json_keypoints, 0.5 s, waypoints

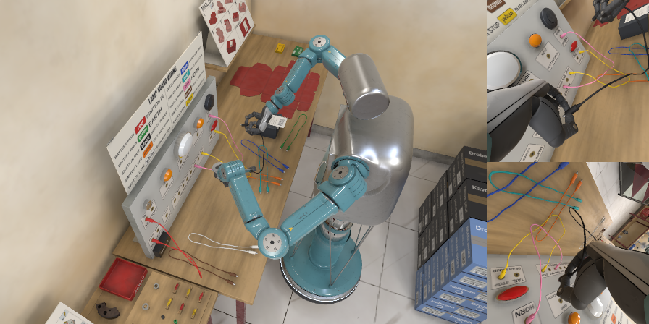R 511 -93 234, 94 16 -31, -32 76 -56, 1, tips 18 34 106, 19 55 109, 7 45 63. L 501 206 195, 0 0 -100, -80 60 0, 0, tips 18 -36 105, 19 -56 107, 7 -45 63. Base. Camera 155 975 1329, 20 -61 -77, -95 -32 0
{"right": {"points": [398.7, -112.3, 270.6, 514.6, -100.7, 239.9, 507.8, -84.5, 228.0], "thumb": [17.8, 33.8, 106.5], "index": [18.7, 55.3, 109.2], "middle": [6.6, 44.7, 63.0]}, "left": {"points": [500.4, 206.3, 315.2, 492.6, 212.0, 195.1, 508.7, 200.1, 195.2], "thumb": [17.9, -36.2, 105.5], "index": [19.3, -56.3, 107.4], "middle": [6.5, -44.8, 62.9]}, "base": [0.0, 0.0, 0.000]}

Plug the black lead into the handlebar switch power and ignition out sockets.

{"right": {"points": [413.0, -146.7, 297.8, 523.9, -148.1, 251.0, 518.1, -131.8, 240.9], "thumb": [18.9, 49.0, 98.7], "index": [21.9, 38.2, 98.5]}, "left": {"points": [501.6, 79.6, 345.2, 494.5, 87.1, 225.2, 508.5, 72.1, 225.2], "thumb": [20.2, -49.5, 98.3], "index": [20.7, -43.7, 100.1], "middle": [6.5, -44.8, 62.8]}, "base": [0.0, 0.5, 0.000]}
